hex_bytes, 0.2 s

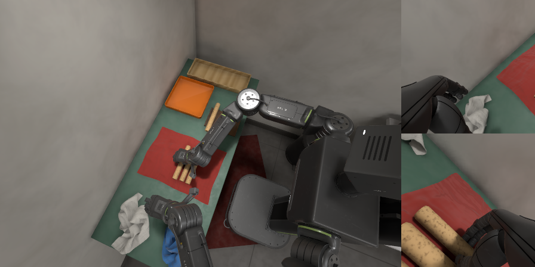R -99 961 254, 1 100 1, -94 0 33, 20, tips 12 24 104, 18 56 106, 4 56 105, -11 55 102, -23 52 92. L -130 733 45, -1 100 0, 93 1 -36, 81, tips 13 10 103, 18 -89 104, 3 -90 105, -11 -90 102, -24 -88 86. Base. Camera 1783, 0 92 39, 100 1 0

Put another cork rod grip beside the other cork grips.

8067F28057EA7EE800F07800800800800800800800800800800800800800800800800800800800800800000800800800800800800800800800800800800800800800800800800
